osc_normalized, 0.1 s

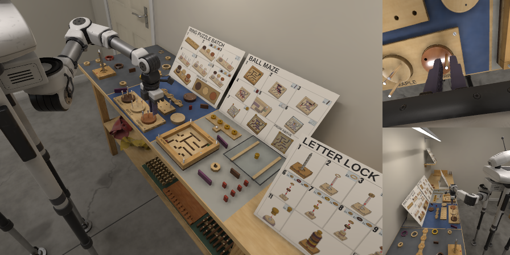R 582 -74 72, 0 0 -100, 0 -100 0, 14. Base. Camera 181 -800 696, 49 57 -66, 78 -63 4

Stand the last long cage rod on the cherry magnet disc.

[-0.001, -0.001, 0.032, 0.000, 0.000, 0.000, 0.64, 0.000, 0.000, 0.000]
